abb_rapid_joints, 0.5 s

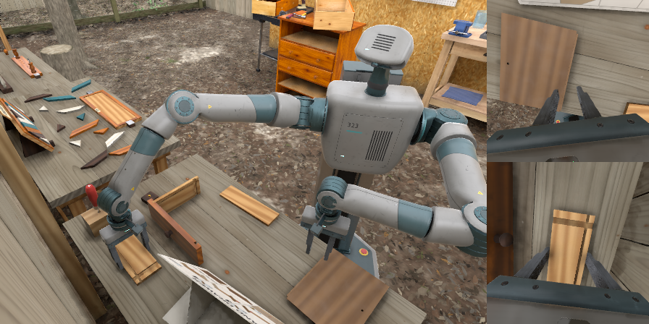R joints -59 124 7 64 -42 54 -79, 556 -724 14, 0 0 -100, 84 -54 0, 89. L joints 87 1 -89 104 -93 91 -89, 458 -125 83, 0 0 -100, -21 -98 0, 45. Torso joints 663. Base. Camera 1086 -223 911, -77 -17 -62, -22 98 0
T_ROB_R: MoveAbsJ [-58.9,123.6,7.5,64.0,-41.7,53.6,-78.9], vmax, fine, tool0;
T_ROB_R: g_MoveTo 89.3;
T_ROB_L: MoveAbsJ [87.0,0.9,-89.1,104.1,-93.0,91.3,-88.9], vmax, fine, tool0;
T_ROB_L: g_MoveTo 45.5;
Set_torso [662.5];
Set_base [0.0,0.0,0.0];

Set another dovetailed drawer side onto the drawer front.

T_ROB_R: MoveAbsJ [-44.5,124.7,2.8,67.1,-44.0,62.2,-77.9], vmax, fine, tool0;
T_ROB_R: g_MoveTo 79.3;
T_ROB_L: MoveAbsJ [86.7,2.8,-82.6,100.4,-89.3,88.3,-64.6], vmax, fine, tool0;
Set_base [0.1,0.0,0.0];
